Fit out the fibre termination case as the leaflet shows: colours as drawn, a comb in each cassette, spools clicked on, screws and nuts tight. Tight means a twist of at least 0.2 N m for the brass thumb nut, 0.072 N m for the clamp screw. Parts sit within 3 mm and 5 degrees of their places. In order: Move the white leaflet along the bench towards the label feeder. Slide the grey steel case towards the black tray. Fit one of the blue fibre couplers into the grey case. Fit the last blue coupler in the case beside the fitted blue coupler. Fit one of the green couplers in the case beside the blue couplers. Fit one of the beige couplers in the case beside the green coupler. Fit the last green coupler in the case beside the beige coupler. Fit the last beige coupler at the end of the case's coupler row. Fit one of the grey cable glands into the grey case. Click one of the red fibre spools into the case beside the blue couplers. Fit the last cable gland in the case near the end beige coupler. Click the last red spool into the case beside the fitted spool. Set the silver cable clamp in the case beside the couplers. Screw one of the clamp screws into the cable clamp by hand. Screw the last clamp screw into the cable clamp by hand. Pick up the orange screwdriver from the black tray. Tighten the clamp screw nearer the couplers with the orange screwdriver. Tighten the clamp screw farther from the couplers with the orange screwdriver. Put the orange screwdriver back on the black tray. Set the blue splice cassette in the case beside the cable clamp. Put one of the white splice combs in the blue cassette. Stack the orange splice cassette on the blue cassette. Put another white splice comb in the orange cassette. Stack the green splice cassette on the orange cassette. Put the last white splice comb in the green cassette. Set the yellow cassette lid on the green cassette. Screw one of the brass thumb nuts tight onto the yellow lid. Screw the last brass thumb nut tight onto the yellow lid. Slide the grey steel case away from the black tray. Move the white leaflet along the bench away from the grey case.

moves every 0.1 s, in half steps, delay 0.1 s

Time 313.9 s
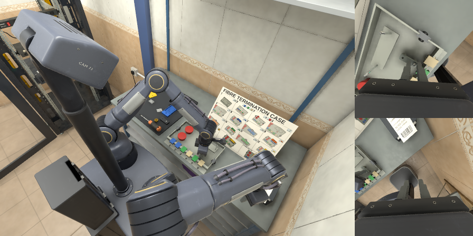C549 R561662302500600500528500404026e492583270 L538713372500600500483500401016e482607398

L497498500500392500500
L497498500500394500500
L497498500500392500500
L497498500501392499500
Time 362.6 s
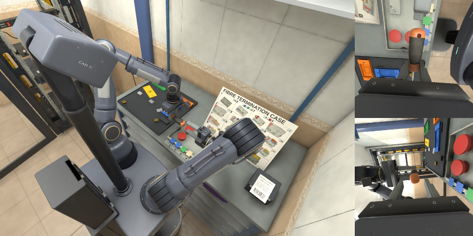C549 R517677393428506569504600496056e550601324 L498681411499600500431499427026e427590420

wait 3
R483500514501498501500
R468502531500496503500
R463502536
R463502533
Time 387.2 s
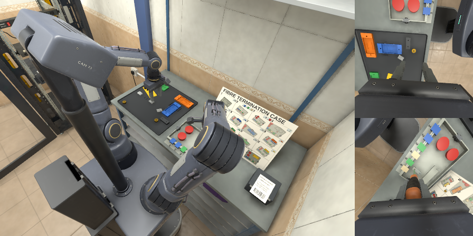C549 R538679371499600501489499599029e525582303 L474666435499600500431500428046e406584405

hold
hold
R499498499
R499500499500510500500
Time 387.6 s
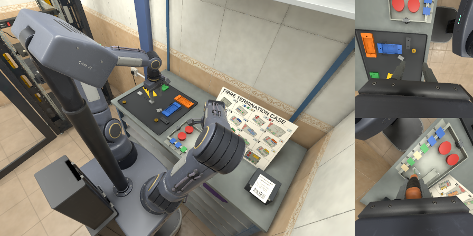C549 R538679371499600501484499599029e525582303 L474666435499600500431500428046e406584405

R499504499500524500500
R499506499500536500500 L499500499
R499506499500538500500
R500506497500528500500
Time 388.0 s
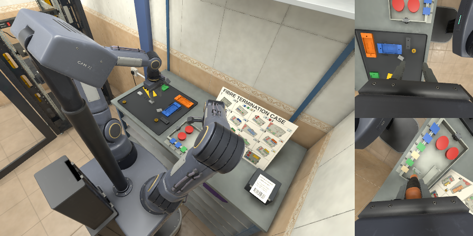C549 R538679371499600501502499600029e524582303 L474666435500600500431500428046e406584405

R500504497500514500500
hold
hold
R500504497501496499500
R500502497501488499500
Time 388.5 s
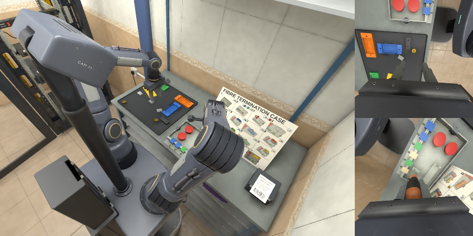C549 R538679371499600501510499599029e524582303 L474667435499600500431500428046e406584406

R500490500
R503478503499496499500
R515478516
R524490527499500499500
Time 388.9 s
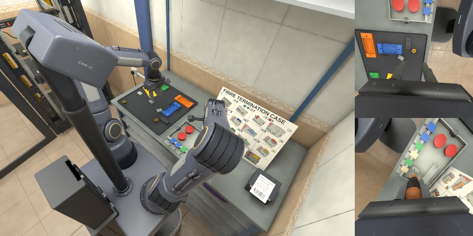C549 R539677371499600501505499600029e524582303 L474666435499600500431500428046e406584405

R525502529499500499500
R521506521499496499500
R511502509500476500500
R504500501501454499500
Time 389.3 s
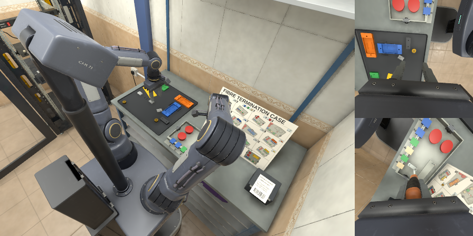C549 R544676377500600500504500600029e527583309 L474666435499600500431500428046e406584405

R501498499501444499500
R499498499500448500500
R499498499500468500500
hold
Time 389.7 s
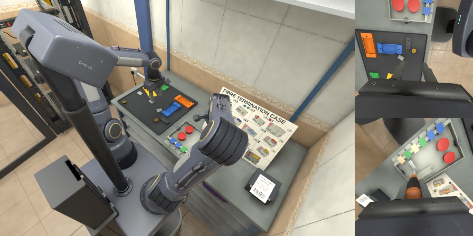C549 R545676377501600500467500595029e528584309 L474666435499600500431500428046e406584405

hold
R499498499500500500500
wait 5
R499502499
R496506499
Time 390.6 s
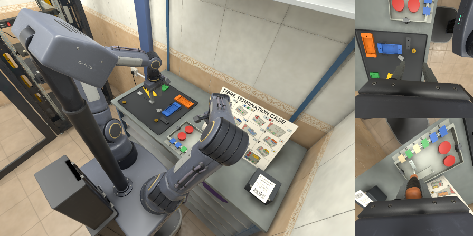C549 R545676378501600500463500593029e529584309 L474666435499600500431500428046e406584405

R494510500
R497512500
R499510499500510500500
R497510497500526500500
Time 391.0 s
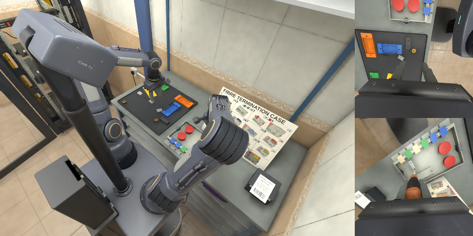C549 R544678378501600500463500593029e529584309 L474666435499600500431500428046e406584405

R497508497500546500500
R497506497500564500500
R497506497500580500500
R497504497500590500500
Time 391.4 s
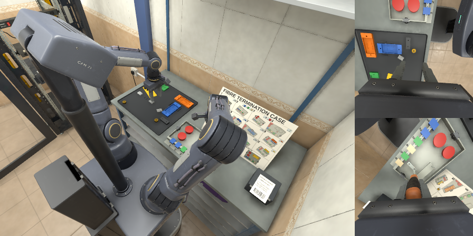C549 R544678378501600500494500600029e528584310 L474667435499600500431500428046e406584406

R496504499500594500500
R496504499500596500500
R497504500501596501500
R497504500501594501500
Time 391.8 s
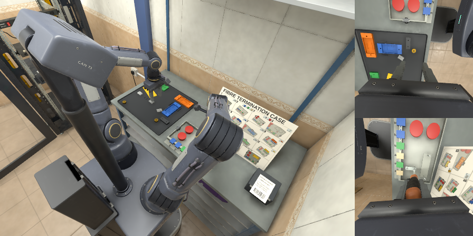C549 R543678378501600500558500581029e526583311 L474666435499600500431500428046e406584405

R497504500500596500500
R497504500500596500500
R499504501500596500500
R499504501500596500500
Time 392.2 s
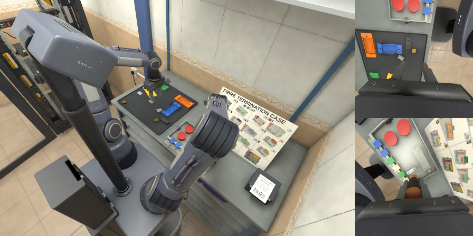C549 R543678379501600500597499525029e523582313 L474666435499600500431500428046e406584405

R500504500501596501500
R500504500503596500500
R500504500501596499500
R500504500500596500500
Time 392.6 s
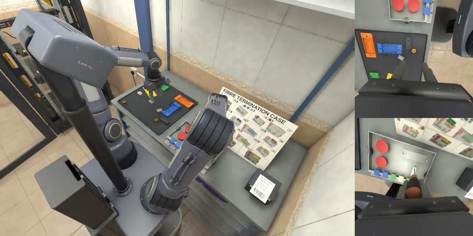C549 R543678379500600500590499457029e521581314 L474666435499600500431500428046e406584405

R501504499501594501500
R501504499501594499500
R501504499501594499500
R501504499500594500500
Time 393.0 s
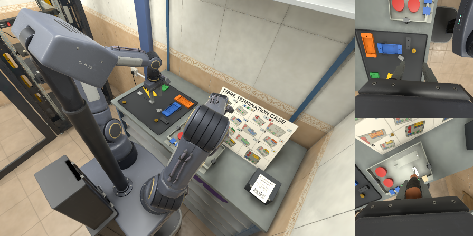C549 R544678379500600500540500408029e518581316 L474666435499600500431500428046e406584405

R501504499500594500500
R500504497501594499500
R501504496501596499500
R501504496501594499500
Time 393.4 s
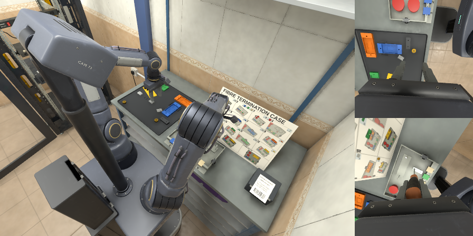C549 R544678379500600500471500404029e515580318 L474666435499600500431500428046e406584405

R501504496500596500500
R501504496500596500500
R500504494501580499500
R499504496501544499500
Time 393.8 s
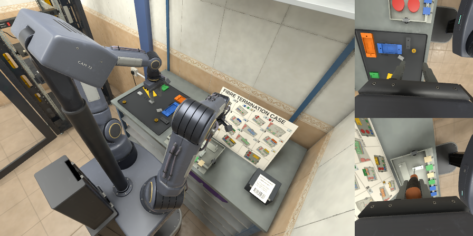C549 R545678379500600500416500446029e511580321 L474666435499600500431500428046e406584405

hold
hold
R499492499
R499486499500494500500
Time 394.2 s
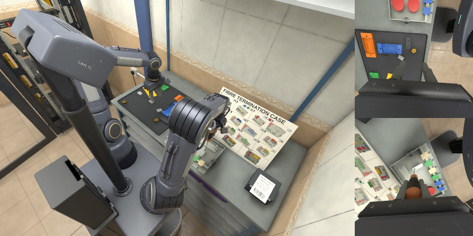C549 R545678379500600500407500463029e510579321 L474666435499600500431500428046e406584405

R499488499500456500500
R497496500500416500500
R497498500500398500500
R497498500500398500500
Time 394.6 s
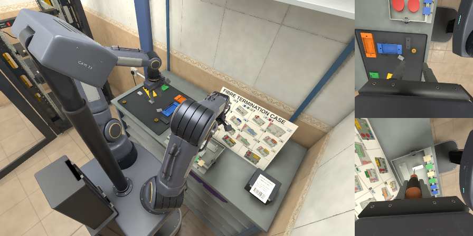C549 R544677379501600500424500435029e512579319 L474666435499600500431500428046e406584405

R497498500500396500500
R496498499500394500500
R497498497499396501500
R497500497499396501500
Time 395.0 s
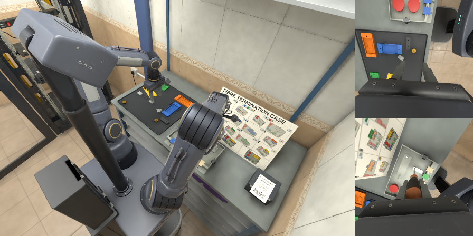C549 R544677380501600500482500402029e516580317 L474666435500600500431500428046e406584405

R496500499500398500500
R494498497500394500500
R496498496500396500500
R497498494500398500500
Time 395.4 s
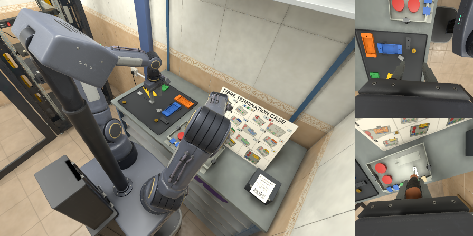C549 R543677379500600500564500424029e520581315 L474666435499600500431500428046e406584405

R499498496500396500500
R499500496500394500500
R499500496500394500500
R497498494500394500500
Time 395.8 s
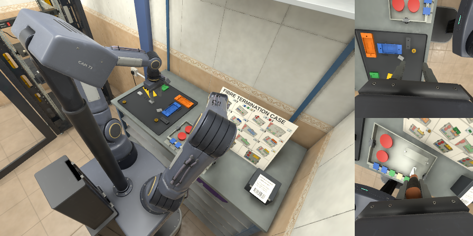C549 R543677379500600500600500490029e523582312 L474666435499600500431500428046e406584405

R500498494500394500500
R500498494500396500500
R501498496500396500500
R500498497500396500500
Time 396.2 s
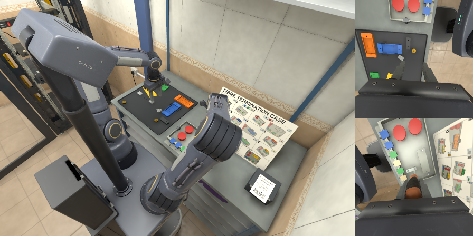C549 R543677378500600500577500564029e526583310 L474666435499600500431500428046e406584405

R501498499500396500500
R501498499500396500500
R501498499500396500500
R503498497500402500500
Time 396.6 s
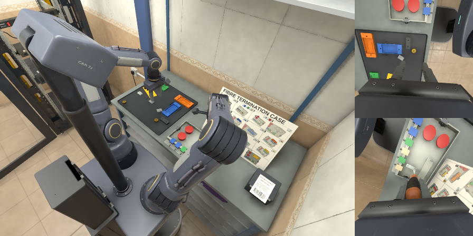C549 R544677378500600500510500600029e528584309 L474666435499600500431500428046e406584405

R500500497500438500500
hold
R499498499
R499498499500500500500
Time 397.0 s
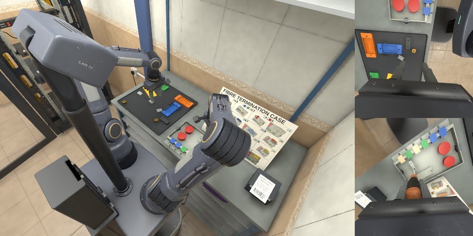C549 R544677378500600500463500593029e530584309 L474666435499600500431500428046e406584405

hold
R499502499
R499506499
R500510497
R500512497500502500500
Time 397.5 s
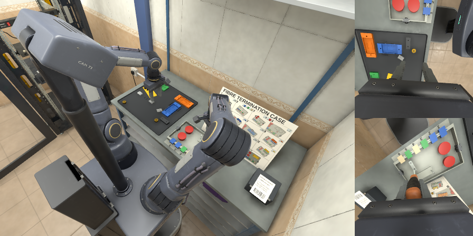C549 R544678378500600500463500593029e530585309 L474666435499600500431500428046e406584405

R499510499500518500500
R497508497500536500500
R497506497500556500500
R497504497500572500500
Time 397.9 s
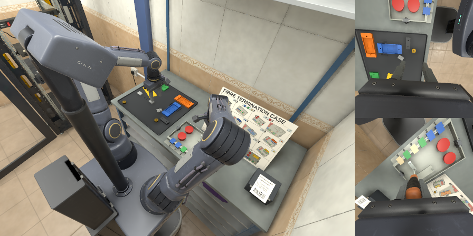C549 R544678378501600500472500596029e530584309 L473666435500600500431500428046e406584405

R496504499500586500500
R496504499500590500500
R496504499500594500500
R497504500500596500500
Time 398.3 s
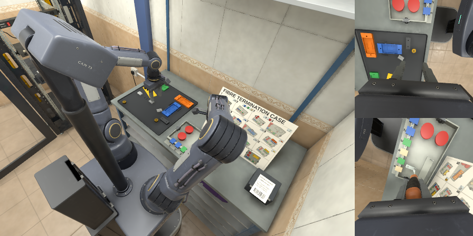C549 R544678378501600500526500597029e528584310 L474666435499600500431500428046e406584405

R497504500500596500500
R497504500500596500500
R497504500503596500500
R499504501501596501500
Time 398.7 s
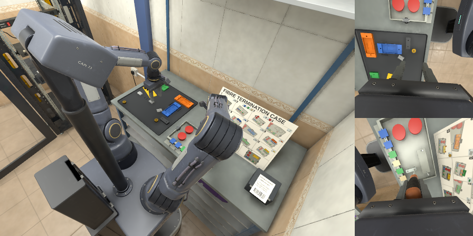C549 R543678379501600500587500549029e526583312 L474666435499600500431500428046e406584405

R499504501500596500500
R499506501500596500500
R500504500503594500500
R500504500503594500500
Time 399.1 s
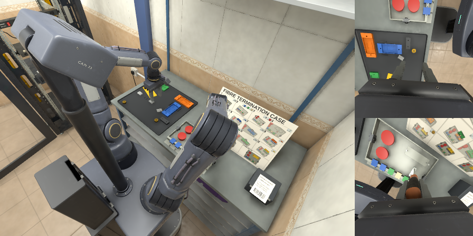C549 R543678379501600499598499481029e523582314 L474666435499600500431500428046e406584405

R500504500501596501500
R501504501500596500500
R501504499501596499500
R501504499501594499500
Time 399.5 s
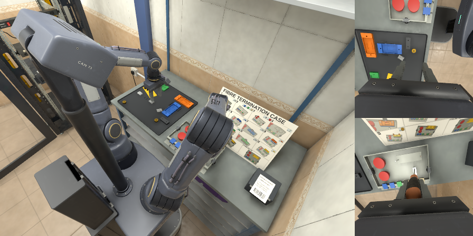C549 R544678380500600499562499422029e521581316 L474666435499600500431500428046e406584405

R501504499503594500500
R501504499501596499500
R501504499501596499500
R503504497501596499500
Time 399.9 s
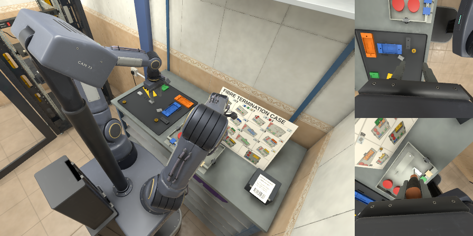C549 R544679380500600499498499400029e518581317 L474666435499600500431500428046e406584405

R501504496501596499500
R501504496501596499500
R501504496501594499500
R501504496501594499500
